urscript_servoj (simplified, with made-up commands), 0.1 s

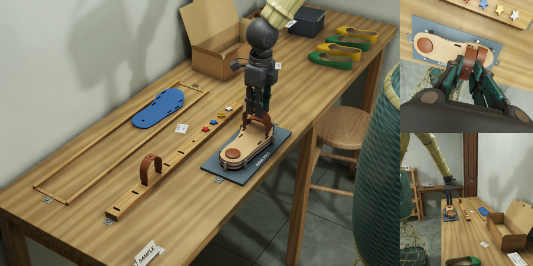R joints 156 23 15 133 -48 -38 54, 535 -209 134, 0 0 -100, -13 -99 0, 23. Torso joints 558. Base. Camera 41 1175 1080, 36 -73 -58, -90 -44 0
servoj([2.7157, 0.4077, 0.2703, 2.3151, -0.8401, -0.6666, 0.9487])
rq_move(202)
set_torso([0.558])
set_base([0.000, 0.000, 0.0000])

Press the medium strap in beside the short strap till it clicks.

servoj([2.7119, 0.4034, 0.2627, 2.3201, -0.8502, -0.6454, 0.9546])
rq_move(223)
set_base([0.000, 0.000, 0.0004])
